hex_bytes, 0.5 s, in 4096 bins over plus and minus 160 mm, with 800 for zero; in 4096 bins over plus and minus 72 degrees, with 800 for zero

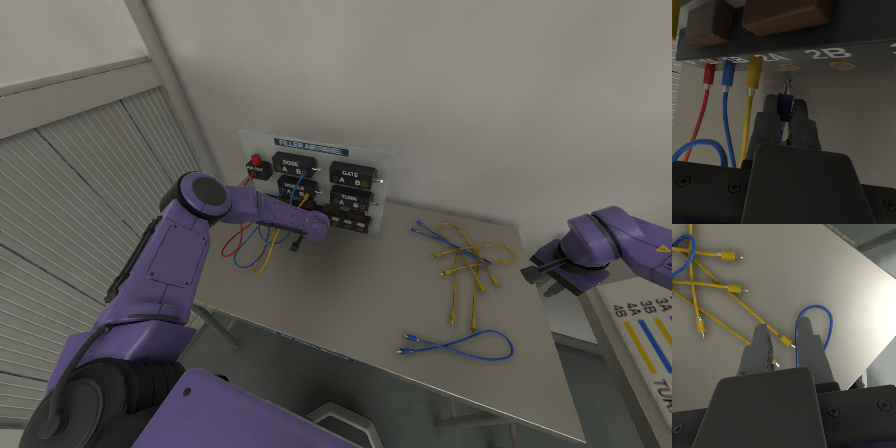R 479 470 260, 25 96 11, 42 0 -91, 25. L -149 621 612, -41 60 68, 68 70 -21, 13. Base. Head 20 46. Camera 692, 0 72 70, 100 0 0

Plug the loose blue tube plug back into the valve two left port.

800800800800800800BC07F880680A800800800FFF800800800800800
